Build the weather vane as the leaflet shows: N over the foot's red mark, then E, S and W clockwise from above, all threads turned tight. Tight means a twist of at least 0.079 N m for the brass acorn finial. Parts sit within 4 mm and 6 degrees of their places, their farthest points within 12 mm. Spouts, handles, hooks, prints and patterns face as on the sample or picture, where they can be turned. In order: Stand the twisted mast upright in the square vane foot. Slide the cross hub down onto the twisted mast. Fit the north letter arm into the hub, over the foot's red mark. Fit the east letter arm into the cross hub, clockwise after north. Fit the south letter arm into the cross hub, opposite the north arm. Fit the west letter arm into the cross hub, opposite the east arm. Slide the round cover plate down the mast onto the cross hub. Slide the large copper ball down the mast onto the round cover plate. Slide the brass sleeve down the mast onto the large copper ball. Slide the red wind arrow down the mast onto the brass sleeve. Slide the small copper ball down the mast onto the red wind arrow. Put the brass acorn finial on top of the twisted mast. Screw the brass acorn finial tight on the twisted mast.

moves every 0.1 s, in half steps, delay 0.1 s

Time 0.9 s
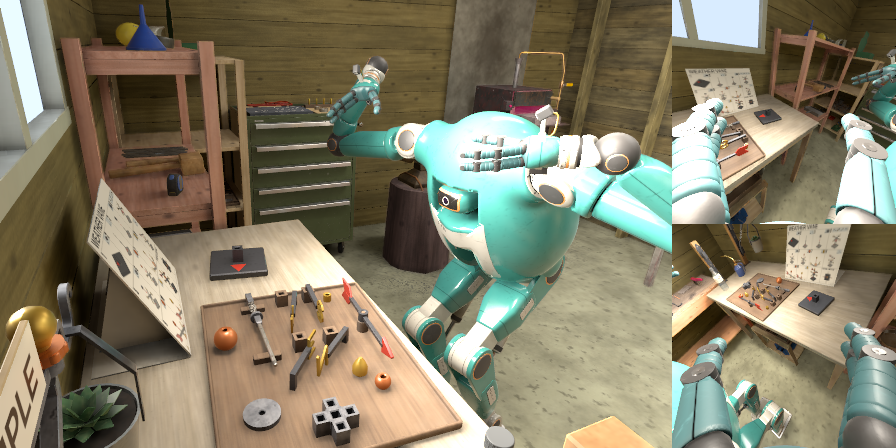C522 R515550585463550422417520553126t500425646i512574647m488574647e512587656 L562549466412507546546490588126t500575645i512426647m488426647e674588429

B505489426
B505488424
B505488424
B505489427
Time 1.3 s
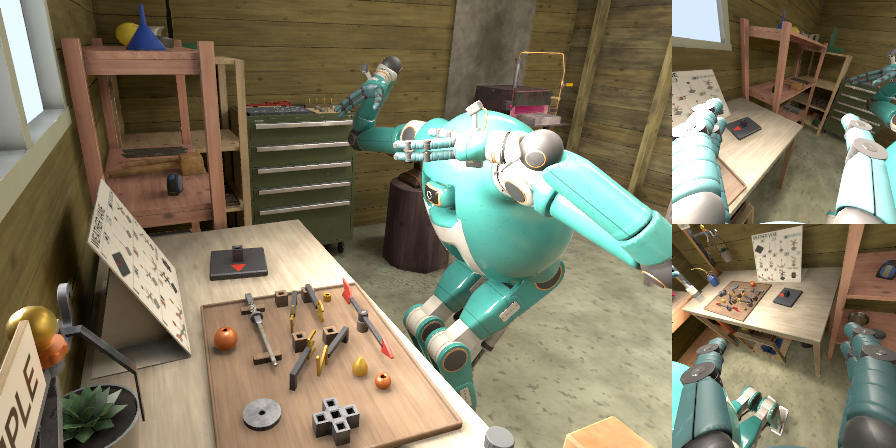C522 R521550611446550433432520570126t500425646i512574647m488574647e533587680 L539549484425507565565490576126t500575645i512426647m488426647e639588422

B504490432
B504490438
B504491446
B503493456
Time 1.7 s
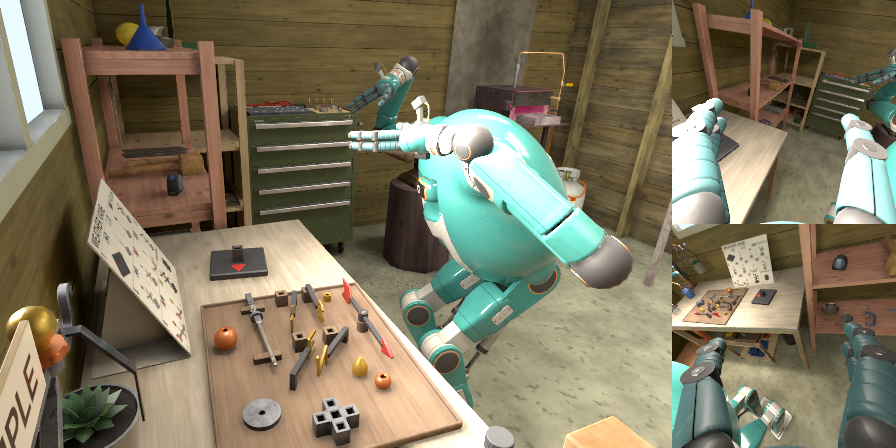C522 R529550631434550444446520582126t500425646i512574647m488574647e555587696 L523549503438507578578490562126t500575645i512426647m488426647e610588423

B502495467
B501497479
B501499491
hold
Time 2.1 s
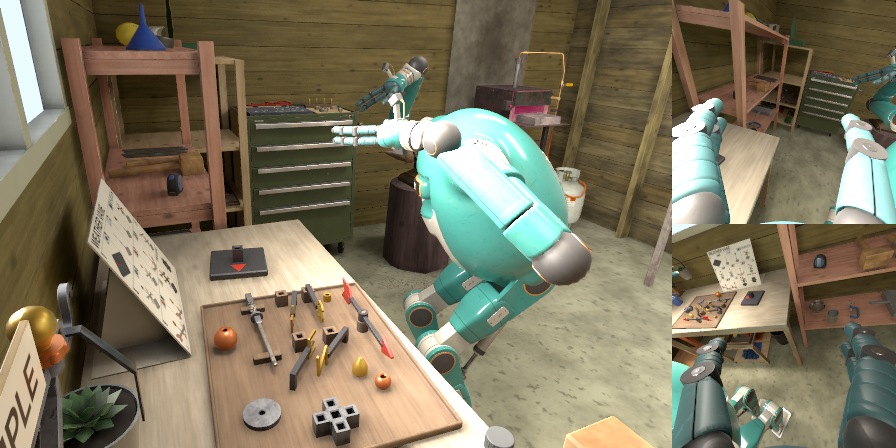C522 R534550637430550449452520585126t500425646i512574647m488574647e564587701 L518549510444507583582490556126t500575645i512426647m488426647e599588424

hold
hold
hold
hold
hold
